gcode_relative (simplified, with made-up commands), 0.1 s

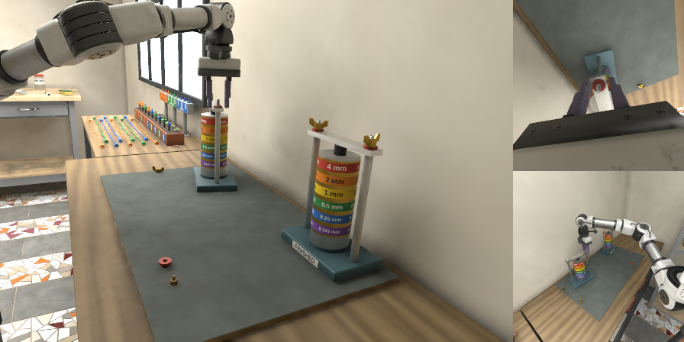R 808 100 1130, 1 0 -100, -100 -2 -1, 36. Base. Camera 698 -916 1264, 21 93 -30, 98 -20 5

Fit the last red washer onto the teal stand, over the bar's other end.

G91 G1 X-0.1 Y0.0 Z8.9
